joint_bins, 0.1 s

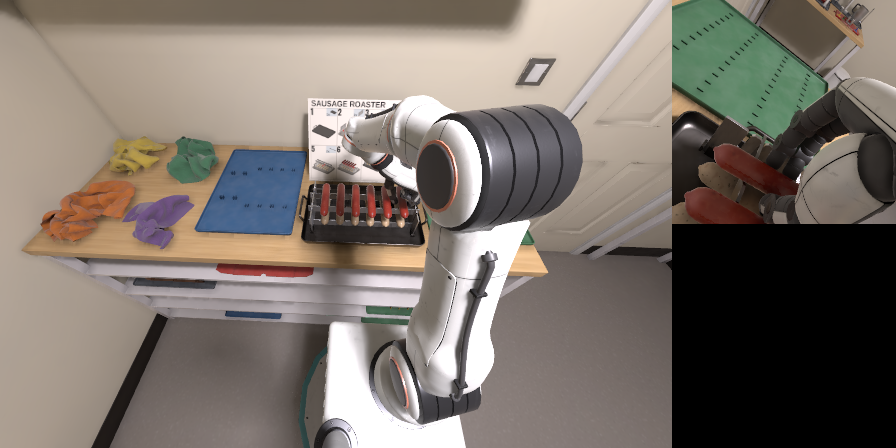R joints -14 16 108 -69 89 97, 564 -35 955, 0 -10 -99, 1 -99 10, 25, tips 21 43 177, 34 89 178, 9 89 179, -14 60 80, -31 60 72. Torso joints 477. Base. Head 3 53. Camera 15 161 1535, 60 3 -80, 5 -100 0

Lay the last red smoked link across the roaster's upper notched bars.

128 128 128 128 129 127 55 128 127 128 128 128 128 128 130 128 128 128 128 128 128 128 128 128 128 128 128 128
